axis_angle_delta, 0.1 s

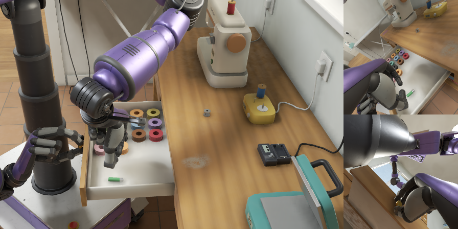R 287 -52 30, 73 68 3, -14 11 98, 16, tips 26 59 217, 42 100 219, 11 101 219, -17 75 98, -38 74 89. L 499 -69 101, 5 -11 -99, 54 -84 11, 5, tips 29 -59 195, 33 -105 198, 10 -76 130, -17 -70 116, -38 -69 104. Camera 1220 -735 996, -48 65 -59, 78 62 4

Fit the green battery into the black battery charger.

right position: -0.1 -0.3 0.0; rotation: 0.51 -0.78 -0.36 0.2; gripper: 0.1; thumb: 0.0 2.7 -0.9; index: -0.3 -1.4 -0.5; middle: -0.1 -1.2 -0.5; ring: 0.0 0.1 -0.1; little: 0.1 0.0 0.0
left position: 0.1 -0.1 -3.0; rotation: 0.03 -0.97 0.26 1.2; gripper: 0.5; thumb: 0.0 0.0 0.0; index: 0.0 0.0 0.0; middle: 0.0 0.0 0.0; ring: 0.0 0.0 0.1; little: 0.1 0.0 0.0
